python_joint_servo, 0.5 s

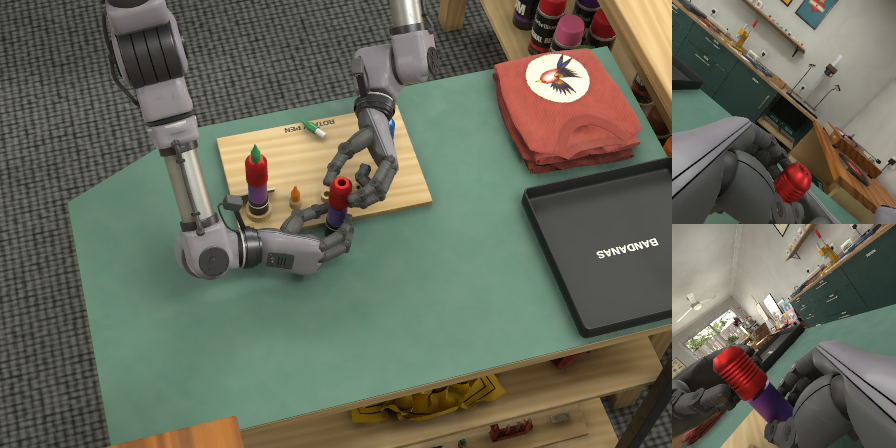R joints 8 -6 39 79 -78 -50, 243 52 859, -59 77 -23, 79 61 1, 23, tips 17 28 124, 22 66 125, 5 65 124, -12 43 55, -28 40 51. L joints -37 0 86 144 -35 -72, 235 64 923, 51 -82 -24, -85 -53 0, 34, tips 15 -24 125, 23 -75 126, 5 -72 126, -11 -40 66, -27 -38 59. Torso joints 679. Base. Camera 1181 -223 2321, -53 16 -83, 25 97 3
right.servo_j([0.134, -0.109, 0.678, 1.373, -1.359, -0.880])
right.gripper.move(0.023)
right.move_thumb(0.017, 0.028, 0.124)
right.move_index(0.022, 0.066, 0.125)
right.move_middle(0.005, 0.065, 0.124)
right.move_ring(-0.012, 0.043, 0.055)
right.move_little(-0.028, 0.040, 0.051)
left.servo_j([-0.649, -0.001, 1.500, 2.508, -0.615, -1.249])
left.gripper.move(0.034)
left.move_thumb(0.015, -0.024, 0.125)
left.move_index(0.023, -0.075, 0.126)
left.move_middle(0.005, -0.072, 0.126)
left.move_ring(-0.011, -0.040, 0.066)
left.move_little(-0.027, -0.038, 0.059)
torso.move(0.679)
base.move(0.000, 0.000, 0.000)

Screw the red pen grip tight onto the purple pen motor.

right.servo_j([0.131, -0.109, 0.681, 1.370, -1.357, -0.875])
right.gripper.move(0.008)
right.move_thumb(0.022, 0.074, 0.099)
right.move_index(0.020, 0.042, 0.116)
right.move_middle(0.005, 0.043, 0.113)
right.move_ring(-0.012, 0.042, 0.056)
left.servo_j([-0.623, 0.035, 1.538, 2.300, -0.638, -1.052])
left.gripper.move(0.011)
left.move_thumb(0.017, -0.047, 0.118)
left.move_index(0.022, -0.061, 0.123)
left.move_middle(0.005, -0.060, 0.122)
left.move_ring(-0.011, -0.040, 0.063)
left.move_little(-0.027, -0.038, 0.056)
